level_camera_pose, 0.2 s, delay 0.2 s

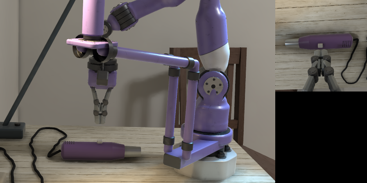R -70 300 1035, -1 100 0, -99 0 -13, 0. Camera 407, 1 22 98, 100 -6 0
R483575509499600500401500487000

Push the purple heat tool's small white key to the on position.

R482583511
